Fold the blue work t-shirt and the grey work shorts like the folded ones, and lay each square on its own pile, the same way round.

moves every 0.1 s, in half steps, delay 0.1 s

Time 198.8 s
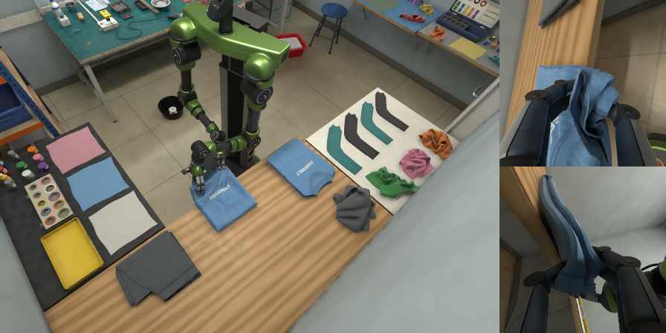C558 R487836451514476404490403523004t500490642i512511645m488511645e425818574 L457836415511563423446569548002t500510644i512489645m488490645e526820496

R502498501
R502494501 L500496500
R502486501e500488500 L500486500e500488500
R501478502e500478500 L501476502e500478500
R501468502e500466500 L501466502e500466500
R501458502e500458500 L501458502e500458500
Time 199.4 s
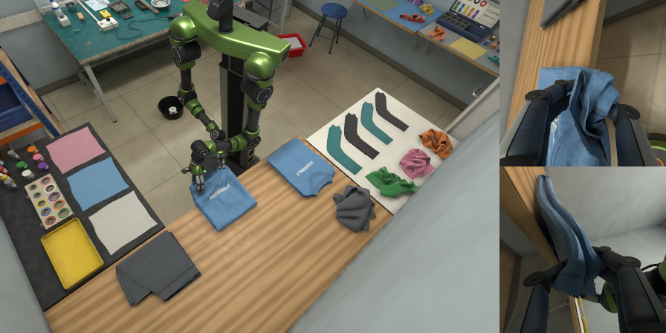C558 R488834450514476404490403523004t500490642i512511645m488511645e425816574 L457834415511563423446569548002t500510644i512489645m488490645e526818496

R501448502e499452502 L501448502e500452500
R501440502e499448502 L501440502e498448499
R501436502e499448502 L501434502e497448497
R501438502e499448502 L501438502e498448499
R501444502e498448501 L502444501e500448500
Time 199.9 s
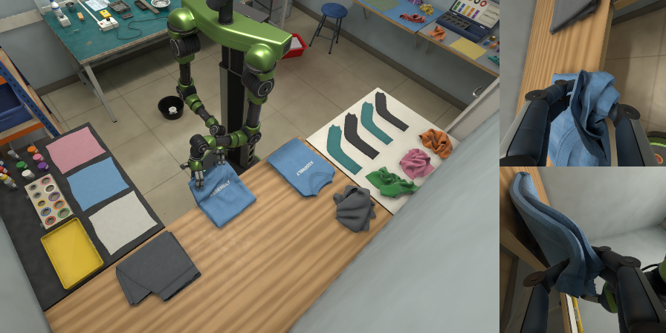C558 R488822450514476404490403523004t500490642i512511645m488511645e425807575 L457822415511563423446569548002t500510644i512489645m488490645e526809495

R501448504e500448500 L502448501e500448500
R501448504e500448500 L502448501e500448500
R501446502e500448500 L501446502e500448500
R501448502e500448500 L501446502e500448500
R501446502e500448500 L501444502e500448500
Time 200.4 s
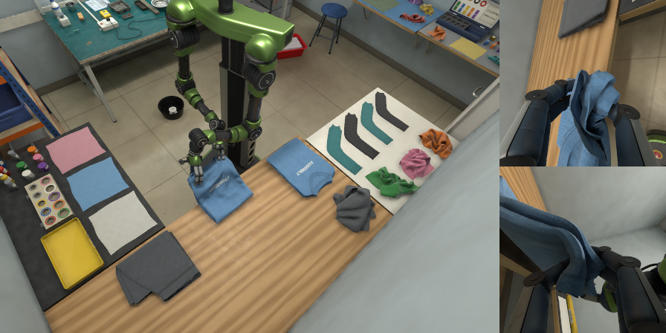C558 R487811451514476404490403522004t500490642i512511645m488511645e425795575 L457811415511563423446569548002t500510644i512489645m488490645e526797495

R502448501e500448500 L501446502e500448500
R502448501e500448500 L501448502e500448500
R502446501e500448500 L501448502e500448500
R501446502e500448500 L501448502e500448500
R501448502e500448500 L501448502e500448500
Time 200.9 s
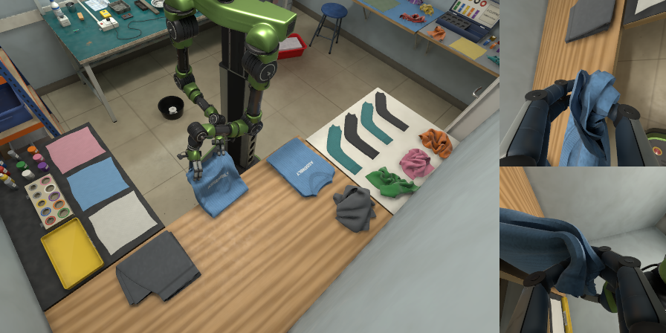C558 R488800450514476404490403522004t500490642i512511645m488511645e425784575 L457800415511563423446569548002t500510644i512489645m488490645e526786495

R501450502e500448500 L501448502e501448502
R501448502e500448500 L501446502e500448500
R501448502e500448500 L502448501e500448500
R501446502e500448500 L502446501e500448500
R501446504e500448500 L502446501e500448500
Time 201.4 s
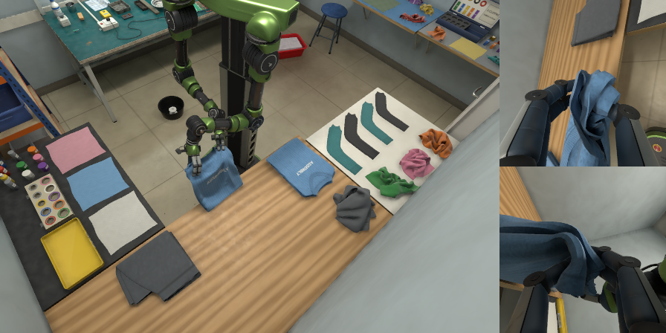C558 R488789450514476404490403522004t500490642i512511645m488511645e425773575 L457789415511563423446569548002t500510644i512489645m488490645e526775495

R501448504e500448500 L501446504e500448500
R503448503e500448500 L501448504e500448500
R502446501e500448500 L501446502e500448500
R502446501e500448500 L501448502e500448500
R501446502e500448500 L501446502e500448500
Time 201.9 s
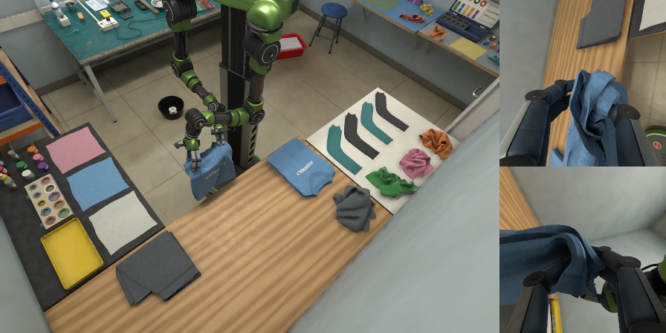C558 R488778451514476404490403522004t500490642i512511645m488511645e425762575 L457777415511563423446569548002t500510644i512489645m488490645e526764495

R501448502e500448500 L501446502e500448500
R501448502e500448500 L501446502e500448500
R501448502e500448500 L501448502e500448500
R501450502e500448500 L502450501e502448501
R501454502e500448500 L503454503e503448503
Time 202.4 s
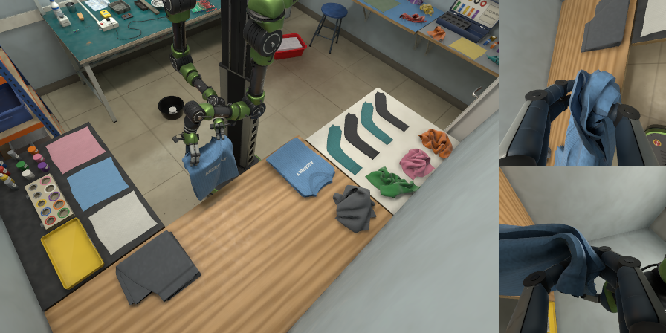C558 R488767450514476404490403522004t500490642i512511645m488511645e425751575 L457766415511563423446569548002t500510644i512489645m488490645e526753495

R501464502e502452499 L503462503e505452503
R502474501e502466499 L501474502e502466501
R503484503e500480500 L501484502e500480500
hold
hold
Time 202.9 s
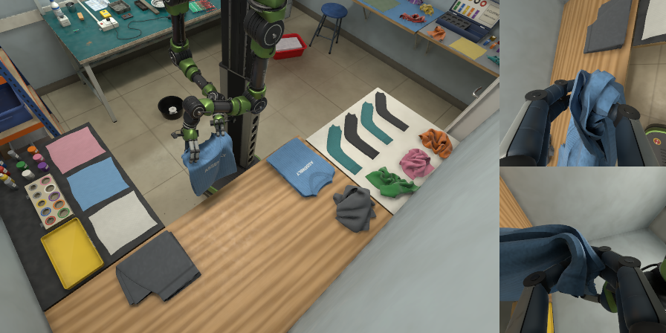C558 R488761451514476404490403523004t500490642i512511645m488511645e425742574 L457760415511563423446569548002t500510644i512489645m488490645e526744496

R501496502
hold
hold
hold
hold
